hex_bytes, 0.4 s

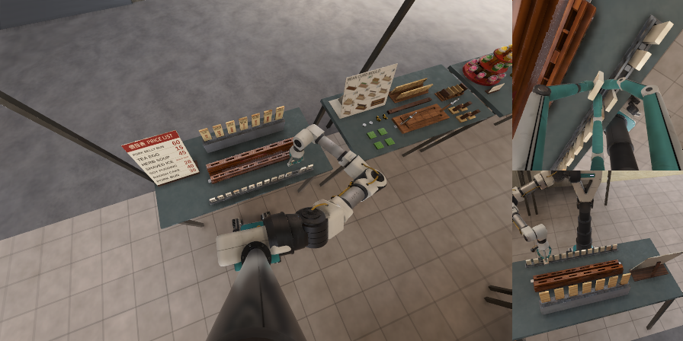R 233 1050 464, 0 100 0, 33 0 -94, 13, tips 0 -13 200, 12 6 200, -11 6 200. Base. Camera 1158, -1 93 36, 100 1 0

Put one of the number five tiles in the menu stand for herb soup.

6B54D4819800800800FFF800800800800800800800800800800800800
